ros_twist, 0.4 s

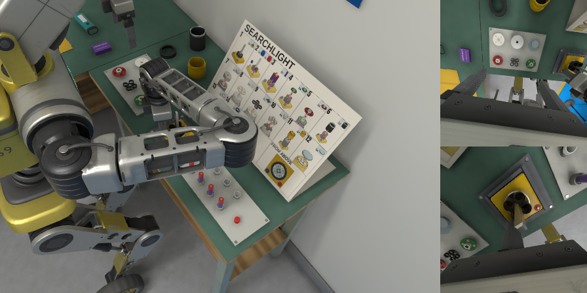R 292 -19 53, 1 0 -100, -27 -96 0, 0. L 294 215 216, 0 0 -100, 0 -100 0, 110. Base. Camera 89 -610 860, 32 46 -83, 87 -50 6

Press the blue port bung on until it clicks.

right_twist: {linear: {x: 0.000, y: 0.007, z: 0.039}, angular: {x: 0.00, y: 0.00, z: 0.00}}
right_gripper: {position: 0.000}
left_twist: {linear: {x: 0.000, y: 0.000, z: 0.000}, angular: {x: 0.00, y: 0.00, z: 0.00}}
left_gripper: {position: 0.110}
cmd_vel: {linear: {x: 0.000, y: 0.000}, angular: {z: 0.000}}
